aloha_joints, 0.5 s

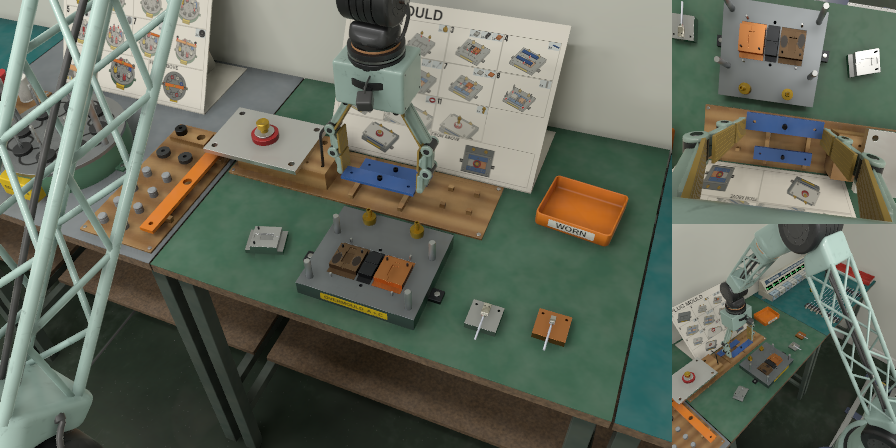R joints 5 37 106 -1 38 -5, 763 -69 866, -3 0 -100, -1 100 0, 139. Torso joints 35. Base. Camera -55 -458 1672, 60 36 -72, 44 -90 -9
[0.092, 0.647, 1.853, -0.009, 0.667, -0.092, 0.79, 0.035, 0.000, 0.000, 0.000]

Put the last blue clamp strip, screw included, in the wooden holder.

[0.080, 0.718, 1.820, 0.001, 0.605, -0.089, 0.74, 0.035, 0.000, 0.000, 0.000]
